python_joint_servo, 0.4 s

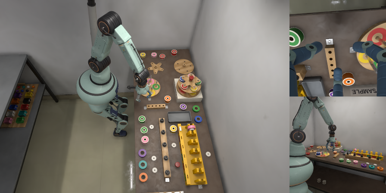R joints 36 9 132 10 33 -100, 265 -196 123, 0 2 -100, 56 83 2, 62, tips 0 -39 146, 33 20 147, -34 20 147. Torso joints 270. Base. Camera 242 -947 1290, 3 54 -84, 100 -5 0
arm.servo_j([0.625, 0.151, 2.308, 0.180, 0.582, -1.749])
arm.gripper.move(0.062)
arm.move_thumb(0.000, -0.039, 0.146)
arm.move_index(0.033, 0.020, 0.147)
arm.move_middle(-0.034, 0.020, 0.147)
torso.move(0.270)
base.move(0.000, 0.000, 0.000)

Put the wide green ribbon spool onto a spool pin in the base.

arm.servo_j([0.820, 0.310, 2.134, 0.185, 0.607, -1.953])
arm.move_middle(-0.033, 0.019, 0.147)
